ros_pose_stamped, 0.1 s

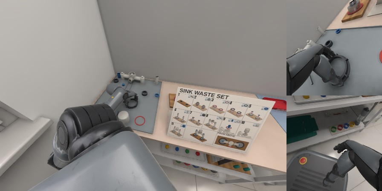R 190 -66 437, -37 37 -85, 90 -9 -43, 96, tips 17 -13 122, 29 106 123, 6 107 125, -18 107 121. L 308 512 845, 1 0 -100, -97 -23 -1, 81, tips 15 3 124, 28 -94 125, 6 -95 125, -13 -40 64. Base. Head 54 46. Camera 97 65 1420, 41 56 -72, 81 -59 0
right_pose: {position: {x: 0.1903, y: -0.0656, z: 0.4370}, orientation: {x: -0.737, y: -0.618, z: 0.023, w: 0.272}}
right_gripper: {position: 0.0960}
right_thumb: {thumb_x: 0.0169, thumb_y: -0.0127, thumb_z: 0.1219}
right_index: {index_x: 0.0291, index_y: 0.1060, index_z: 0.1235}
right_middle: {middle_x: 0.0056, middle_y: 0.1071, middle_z: 0.1246}
right_ring: {ring_x: -0.0180, ring_y: 0.1069, ring_z: 0.1211}
left_pose: {position: {x: 0.3084, y: 0.5116, z: 0.8446}, orientation: {x: -0.784, y: 0.620, z: -0.003, w: 0.002}}
left_gripper: {position: 0.0812}
left_thumb: {thumb_x: 0.0151, thumb_y: 0.0033, thumb_z: 0.1238}
left_index: {index_x: 0.0279, index_y: -0.0941, index_z: 0.1245}
left_middle: {middle_x: 0.0056, middle_y: -0.0949, middle_z: 0.1246}
left_ring: {ring_x: -0.0132, ring_y: -0.0403, ring_z: 0.0642}
base: {forward: 0.0000, left: 0.0000, turn_left: 0.000}
head: {pan: 0.943, tilt: 0.800}

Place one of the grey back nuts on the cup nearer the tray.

right_thumb: {thumb_x: 0.0168, thumb_y: -0.0127, thumb_z: 0.1219}
right_index: {index_x: 0.0291, index_y: 0.1059, index_z: 0.1235}
right_middle: {middle_x: 0.0056, middle_y: 0.1070, middle_z: 0.1246}
right_ring: {ring_x: -0.0180, ring_y: 0.1068, ring_z: 0.1211}
left_pose: {position: {x: 0.3199, y: 0.5043, z: 0.8657}, orientation: {x: -0.773, y: 0.635, z: -0.003, w: 0.002}}
left_gripper: {position: 0.0662}
left_thumb: {thumb_x: 0.0192, thumb_y: -0.0482, thumb_z: 0.1177}
left_index: {index_x: 0.0259, index_y: -0.0666, index_z: 0.1235}
left_middle: {middle_x: 0.0056, middle_y: -0.0703, middle_z: 0.1211}
left_ring: {ring_x: -0.0132, ring_y: -0.0403, ring_z: 0.0612}
head: {pan: 0.940, tilt: 0.799}
